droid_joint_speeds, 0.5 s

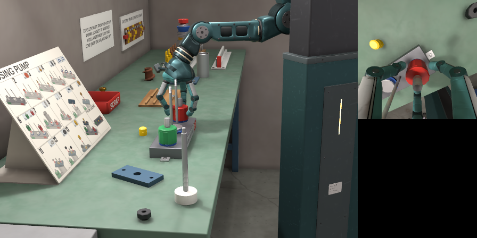R joints -74 -5 96 8 -52 167, 162 328 66, 0 0 -100, -10 -99 0, 57, tips 0 -37 152, 32 18 152, -32 19 152. Torso joints 837. Base. Camera -1168 889 477, 88 -37 -29, -39 -92 -3

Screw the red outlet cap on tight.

[0.23, 0.10, -0.10, 0.78, -0.47, -1.38, 0.61, 0.000, 0.000, 0.000, 0.000, 0.000, 0.000, 0.000, 0.000, 0.000, 0.000, 0.000, 0.000, 0.000]
